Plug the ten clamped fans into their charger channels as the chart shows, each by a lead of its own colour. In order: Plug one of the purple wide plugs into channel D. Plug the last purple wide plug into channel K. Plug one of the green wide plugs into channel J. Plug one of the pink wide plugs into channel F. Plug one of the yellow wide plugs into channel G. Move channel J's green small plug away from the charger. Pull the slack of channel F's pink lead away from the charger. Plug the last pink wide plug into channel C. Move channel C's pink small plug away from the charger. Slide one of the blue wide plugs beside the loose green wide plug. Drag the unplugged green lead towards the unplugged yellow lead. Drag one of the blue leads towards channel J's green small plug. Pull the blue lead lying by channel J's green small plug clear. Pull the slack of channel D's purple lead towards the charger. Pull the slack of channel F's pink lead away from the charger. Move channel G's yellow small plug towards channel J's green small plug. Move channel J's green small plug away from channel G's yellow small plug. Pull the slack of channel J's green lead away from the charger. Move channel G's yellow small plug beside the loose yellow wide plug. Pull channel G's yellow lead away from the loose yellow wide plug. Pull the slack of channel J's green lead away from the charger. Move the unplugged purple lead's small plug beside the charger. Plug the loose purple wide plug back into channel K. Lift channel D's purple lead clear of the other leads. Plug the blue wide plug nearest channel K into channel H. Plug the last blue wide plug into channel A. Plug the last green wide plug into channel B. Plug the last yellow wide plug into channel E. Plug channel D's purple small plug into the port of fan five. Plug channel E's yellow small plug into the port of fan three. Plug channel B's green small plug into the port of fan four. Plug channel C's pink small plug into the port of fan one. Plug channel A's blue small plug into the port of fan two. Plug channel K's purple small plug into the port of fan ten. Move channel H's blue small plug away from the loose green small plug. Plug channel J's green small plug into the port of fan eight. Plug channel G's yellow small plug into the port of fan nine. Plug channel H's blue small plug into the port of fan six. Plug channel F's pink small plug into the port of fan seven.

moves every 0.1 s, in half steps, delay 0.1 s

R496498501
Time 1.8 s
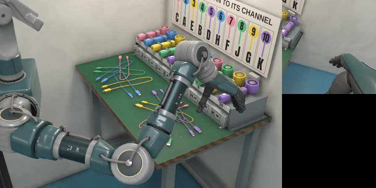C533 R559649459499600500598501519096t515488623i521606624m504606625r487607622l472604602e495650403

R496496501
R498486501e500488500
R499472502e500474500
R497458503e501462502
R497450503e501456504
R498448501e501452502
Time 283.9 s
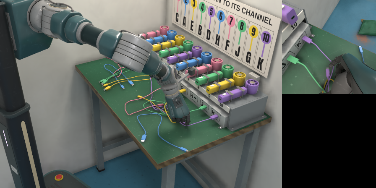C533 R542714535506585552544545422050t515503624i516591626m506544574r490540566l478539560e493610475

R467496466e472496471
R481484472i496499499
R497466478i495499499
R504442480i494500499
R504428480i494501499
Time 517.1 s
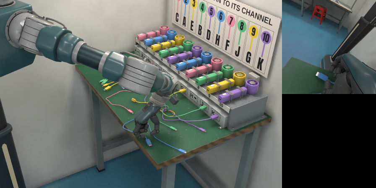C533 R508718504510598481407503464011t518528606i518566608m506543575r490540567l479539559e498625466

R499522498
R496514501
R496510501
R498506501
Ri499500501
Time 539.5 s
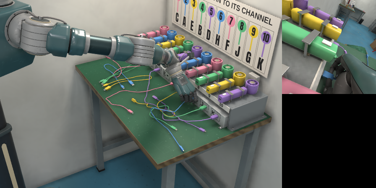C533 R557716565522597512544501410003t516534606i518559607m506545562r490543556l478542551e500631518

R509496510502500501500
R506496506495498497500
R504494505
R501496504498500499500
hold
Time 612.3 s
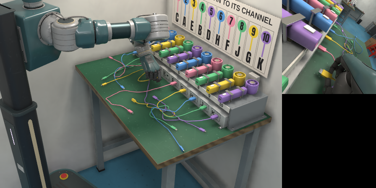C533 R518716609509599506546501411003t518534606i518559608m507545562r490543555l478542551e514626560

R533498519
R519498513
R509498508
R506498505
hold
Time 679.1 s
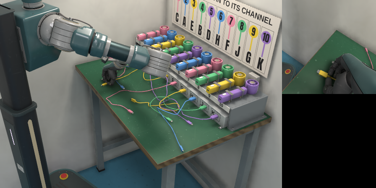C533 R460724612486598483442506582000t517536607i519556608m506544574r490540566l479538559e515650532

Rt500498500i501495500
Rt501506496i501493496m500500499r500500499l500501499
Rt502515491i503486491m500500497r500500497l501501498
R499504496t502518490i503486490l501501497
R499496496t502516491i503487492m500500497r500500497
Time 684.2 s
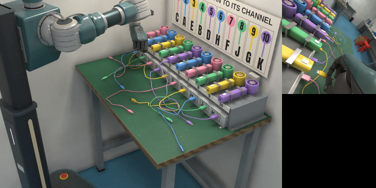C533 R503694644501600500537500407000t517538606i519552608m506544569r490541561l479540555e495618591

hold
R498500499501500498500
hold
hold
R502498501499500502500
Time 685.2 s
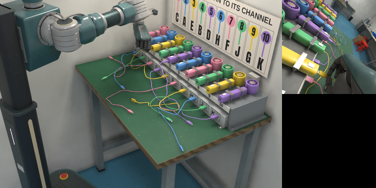C533 R506694645499600499536500407000t517538606i519552608m506544569r490541562l479540556e494619592

R501500502
R502500501
R503500503
R503498503
R505498503
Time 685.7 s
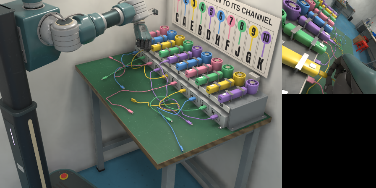C533 R507694646499600499536500407000t517538606i519552608m506544569r490541562l479540556e494620593

R507498504
hold
Rm500500501
Rr500500501
Rl500500501
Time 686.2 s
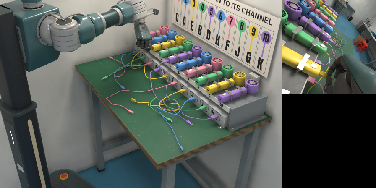C533 R507694646499600499537500407000t517538606i519553608m506544569r490541562l479540556e493620593

R504498501501500498500
R505500503503500491500
R507500502507500481500
R507498504510500476500
R509498503511500476500
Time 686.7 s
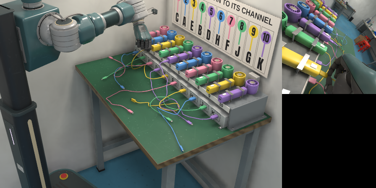C533 R508694646505600501537499407000t517539606i519553608m506544570r490541563l479540557e493619593

R511498503509502481500
R511498503506502486500t501505498i501494497
R509498503503500491500t502506497i501493496r500500499l500500499
hold
R507496502t502507496i501492495m500500499
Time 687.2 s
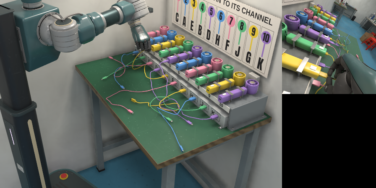C533 R509694647519598507537500407000t517539606i519553608m506544570r490541562l479540557e494617592

R502496499
Rt502508496i502491495m500500499r500501499
Rt502509495i502490494m500500499l500501499
hold
Rt502510494i502489493m500500499r500500499
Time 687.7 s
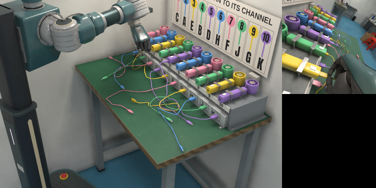C533 R509694647519598507537500407000t517539606i519553608m506544569r490541561l478540556e494617592

hold
Rt502506496i501494495m500500501r500500501l501499501
Rt501496499i499505498m500499503l500500502
R502496499t501490500i498512499m500499504r500500502l500500502
Rt501489501i498513500m500500505r499500502l500500502
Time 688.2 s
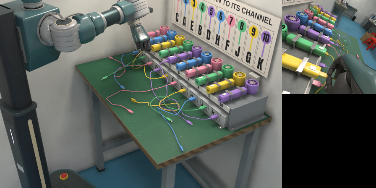C533 R509694647519598507537500407000t517539606i520554607m506543570r490541561l479540556e494617592

Rt502489502m500500502l500500502
Rt501494501i499503500m500501502r500500502
Rt500499500r500500502l500500501
Rt500502500
Rr500499501l501499501
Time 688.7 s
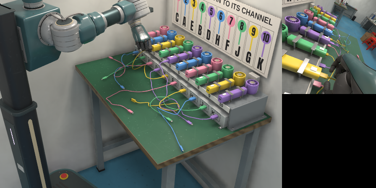C533 R509694647520598508536500407014t518526607i517566607m506543574r490541564l478540559e494617592

R496498499r500499501
R495490497
R491478497
R485468492
R478464490
R483474493
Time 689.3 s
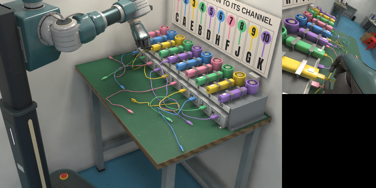C533 R508690646520598507537500407012t518528607i517566607m506544574r490540566l479539560e495614591

hold
hold
R498500499
hold
hold
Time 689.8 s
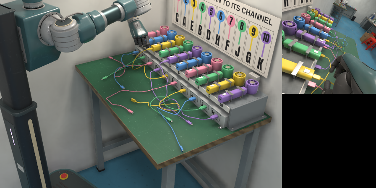C533 R506687645520598507536500407012t518528607i517566607m506544574r490540566l479539560e496612590

R470498492502526499500
R443498484502552499500
R427500478502566499500e490518514
R428500478502566499500e494516508
R430500477502566501500e501514502
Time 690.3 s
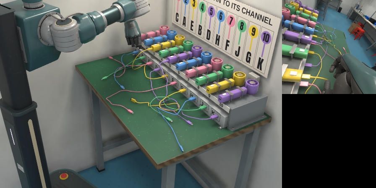C533 R497687642521598503508501400012t518528607i517566607m506544574r490540566l479539560e495614591

R430500477501566502500e505512494
R430500475501568502500
R428500478502568499500
R428500478502568499500
R430500477502566499500
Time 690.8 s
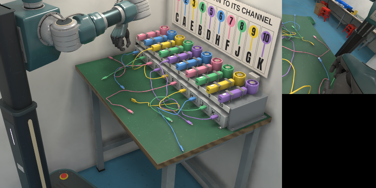C533 R480687636520598492452503412012t518528607i517566607m506544574r490540566l479539560e497616589

R435504478502566499500
R442508480502568499500
R456518484502568501500
R470528490502568501500
R481536493500566500500
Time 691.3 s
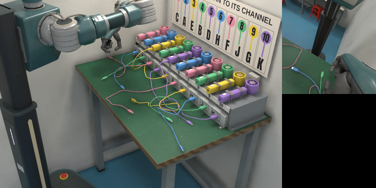C533 R465689631514598483411505454012t518528607i517566607m506544574r490540566l479539560e503618581

R484540494500566500500
R486542496502566499500
R486542496501566498500
R488540495501566498500
R488540495501566498500e520498456
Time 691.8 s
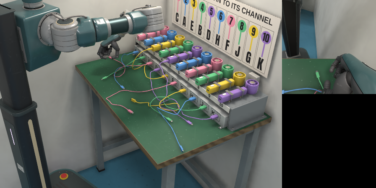C533 R461699629503597478401506510012t518528607i517566607m506544574r490540566l479539560e510622570

R488540493502566499500
R486542496500564500500
R488554495500558500500
R491564497499548498500
R493546496502528499500
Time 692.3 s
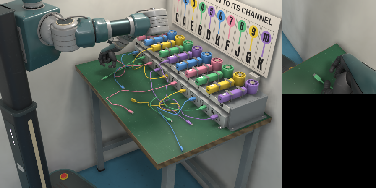C533 R458710628492597479422507562012t518528607i517566607m506544574r490540566l479539560e514622562

R495518497502510499500
hold
hold
R501516496498506501500
R502532493495510504500
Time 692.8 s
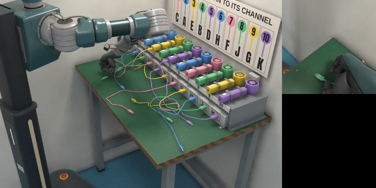C533 R458716628490598480430507571012t518528607i517566607m506544574r490540566l479539560e514623562

R502534493495508504500
R499524498499504502500
R498516499
R498512499
R498508501
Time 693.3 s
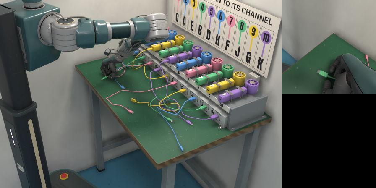C533 R458723627486597479434507575012t518528607i517566607m506544574r490540566l479539560e514627562

Ri500499501
hold
Ri500501502
Rt500502500i500499502
Rt500505500i500497502
hold
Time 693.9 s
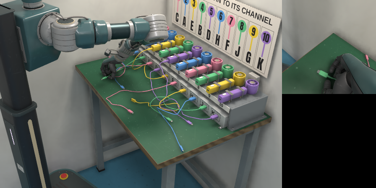C533 R458724627486597479434506575010t518529607i518564607m506544574r490540566l479539560e513628562

Ri500496501
Rt500502500i500496501
Ri500496501
Rt500502500i500496501
Rt499502500i500496501
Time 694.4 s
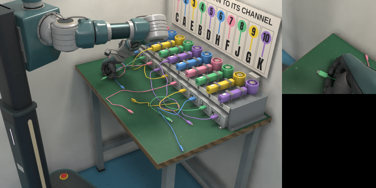C533 R458723627486597480434506575003t518534607i518560607m506544574r490540566l479539560e513628562

Rt500503500i501496501
Ri501496501
Rt500503500i500496501
Rt500499499i499500500
Rt501507496i501493496m500500498r500500499l500500499
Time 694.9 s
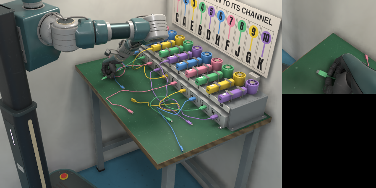C533 R458723627486597479434506575000t518537607i519554608m506544574r490540566l479539560e513628562

Rt502515491i503486491m500500497r500500497l500500497
R497502497t503520487i504482488m500500497l501500497
R497494497m500500497r500500497
R497486497t503518488m500500497r500500497l501501498
R498478499t502516490i503485490m500500497l500500498
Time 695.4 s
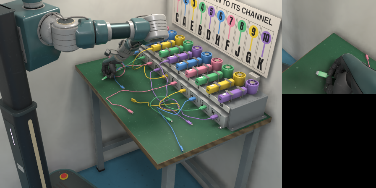C533 R458723627486597479434507575000t518539605i519552606m507544570r490540562l479539557e513628562

R495476497t502512494i502489494m500500497r500500497l500500498
R488476489495498504500t501508496i501492496m500500497l500500498
R479476479490494509500i501492496m500500497r500501497l500501498
R474474470489490512500m500500497l500501498
R475472466489488512500i497493496m500500497r500501498l500501498
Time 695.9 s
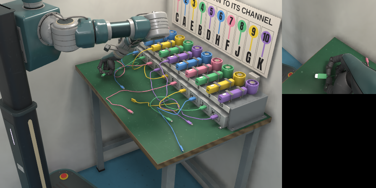C533 R456717624483595475432507573000t517539606i525551607m507544565r490541558l479540553e514625561

R478468463488486510500
R481466460488482510500i496494497m500501499r500501499l500501499
R483462457490480507500
R483464459490480507500t502510495i497492496r499501499
R487476472t502509495r499501499
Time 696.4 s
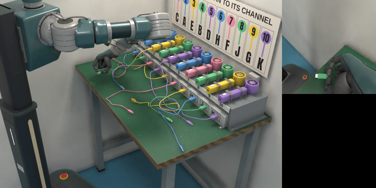C533 R451708613480591463422507562000t517539606i522552608m507545563r490542556l478542551e516624557

hold
Ri502491494
hold
hold
hold
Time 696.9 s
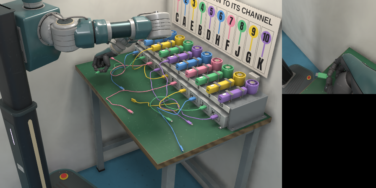C533 R450706611480590461419508559000t517539606i519552608m507545563r490543556l478542551e516623556

R523486478500472500500
R548474458502446501500
R562466450502434501500t502511495i502490494
R561466452502432501500t502513493i502488492
R557470468504432501500t503515492i503486491
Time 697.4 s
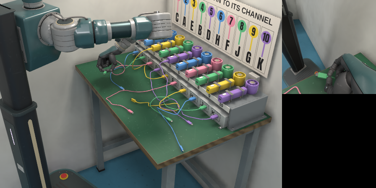C533 R460702603494590458404506527000t516539606i519552608m507545563r490543556l478542551e516622553

R554478484506432500500t504516490i504485489
R551484497507432502500t504518488i504483487
R549486502509432502500t503515491i503485490
R549486504509432503500t503512493i503488492m500500501r500500501l501500501
R549486504509432503500t502509495i502491494m500500502r500500502
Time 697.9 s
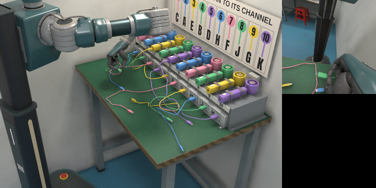C533 R475697600515593468405504469000t517539606i519552608m507545563r490543556l478542551e515620558

R550486506508434506500t502506497i501493496m500499503r500499503l501499502
R546486507506434506500t502504499i501496498m500499504r500499503l501499503e492486521
R540490513504432507500e489484526
R534494521504432505500m500500504r500499503l500499503
R529496527502434506500t501505497i501495496
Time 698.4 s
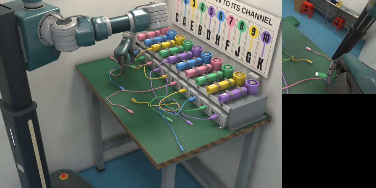C533 R488694604523596486438503421000t517539607i519553609m507544568r490541560l479541555e513616563

R527496527502434506500t501506497i501494496
R525498528500434506500i501493496
R525498528498434507500t501507497i501493496
R528498529498434507500
R528498531499436504500
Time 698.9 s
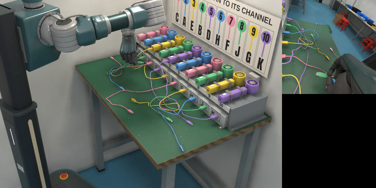C533 R495694611521598499492500400000t516539606i519553609m507544570r490541562l478540556e510615569

R532498536503448497500t501504498i501495497
R537500541507464489500
R538502543511482482500
R535504540513492481500
R520502523t501506497i501494496
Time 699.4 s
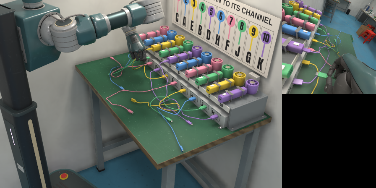C533 R505694622526596511526504404000t516539606i519553609m507544570r490541562l478540556e508613572

R507500508505498494500
R498498501501500498500t502507496i502493495
hold
R496498499t502508496i502492495m500500499r500501499l501500499
hold
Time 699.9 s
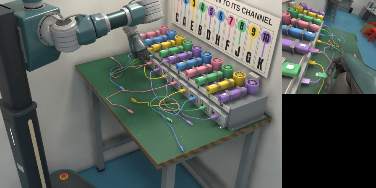C533 R507694624529595514527506404000t517539606i521552608m507544570r490541562l478540556e508613574

Rt501509495i498491494m500500498r500501498l500501498
Ri496493495m500500497r500501497
Rt501510495m500500497l500501498
Rt502508496m500500497r500501497l500501498
Rt503505498i501494497m500501498
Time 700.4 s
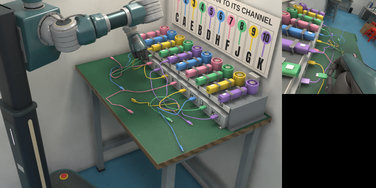C533 R507694624529595514527506404000t515539606i519552608m507544566r490542559l478541554e508613574

R503500503497504503500t503504498i501495497m500501500r500500501l501500500
R511500509490514509500m500500502r500499502l501499502
R519498515485522513500
R522498516483524513500m500499502r500499502
R522498516485520513500m500500502
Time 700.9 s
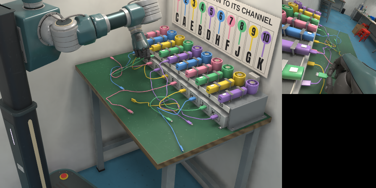C533 R510694626524597504516500401000t516539606i519552609m507544567r490542559l479541554e506615576

R522500516490514507500l500499501
R516500512r500500501
R507498504500502500500m500500501
hold
hold
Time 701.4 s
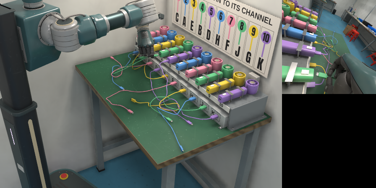C533 R514694628519598496508495400000t516539606i519552609m507544569r490541561l478540555e503618581

hold
R498500501502490501500
R500498500507480502500
R503498497509476503500
R501498498509478503500
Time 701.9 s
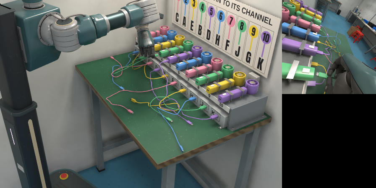C533 R515694629518598501517498401000t516539606i519552609m507544569r490541561l478540555e504617580

R500500500505486503500e505486488
R498498501502494501500
hold
hold
R500498500502502506500
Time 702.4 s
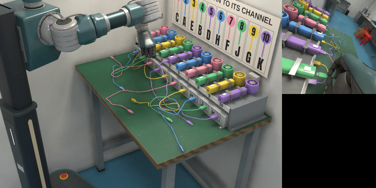C533 R515694629516599506525502403000t516539606i519552609m507544569r490541561l478540555e506615577

R502496501505502511500
R504498501
R503498503
R501498504
R501498504
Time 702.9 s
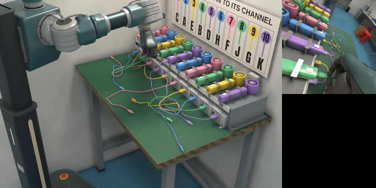C533 R516694629511599508524505403000t516539606i519552609m507544569r490541561l478540555e507615575

R503500503
R505500503
R505500503
R507498504
Rm500500501r500500501l501500501
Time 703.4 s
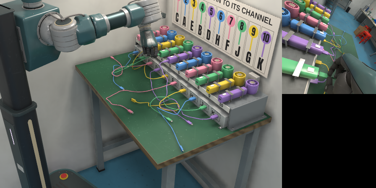C533 R517694630511599508524505403000t516539606i519553609m507544569r490541561l478540555e507615576

hold
hold
R504502501491500498500
R504502501482500495500
R505502503479500494500
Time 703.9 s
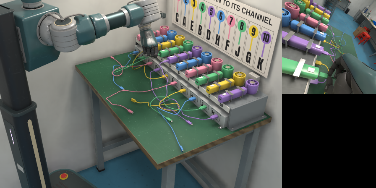C533 R517694630511599506524503403000t516539606i519553609m507544570r490541562l479539556e506616577

R507502502481500493500
R509500502494500495500
R509500502505500496500
R507498502505500496500t503506498i502493496
R507498502498502494500
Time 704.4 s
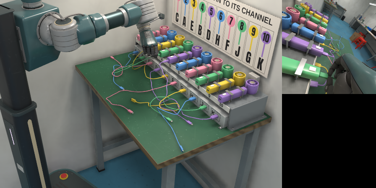C533 R517695629515599497525494403000t515539606i519553609m507544570r490541562l479539556e503617582

R507498504496502495500t503507497i501491495m499500499r500500499l500500499
hold
Rt503507496i500490494m500500499
hold
Rt503509495i500489493m500500499r500500499l500501499
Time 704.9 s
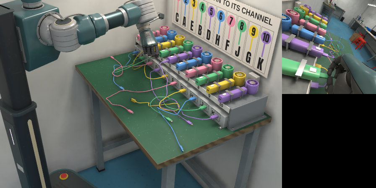C533 R518695629517598495524491403000t516540606i523553609m506544569r490541561l479539555e502617582

hold
hold
R502496506507498496500t503510494i499488492m500500499r500500499
R501496504513498494500t504507496i500490494
R501496504515500493500t503505498i499493496
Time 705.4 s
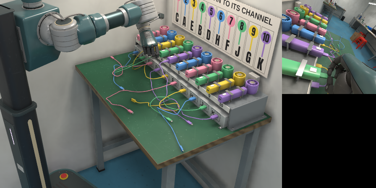C533 R518695630519598498524494403000t515540605i520553609m506544568r490541560l478540555e503617582

R500496506513500494500t504506497i501492495m500500501r500500501
R500496506508500493500t503503499i501495497l501500501
R501496504505500494500
R501498502t503504498i501493496m500500501r500500501
R498498501
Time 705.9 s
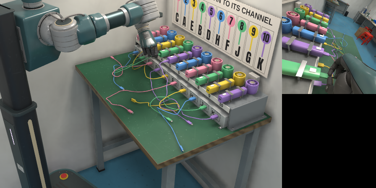C533 R518694631523597506524500403000t515540606i519553609m506544568r490541561l479540555e504615579

Rt504506497i502492495
R498496501
Rt504507496i502491494
hold
Rt503508495i501490493m500500499r500500499
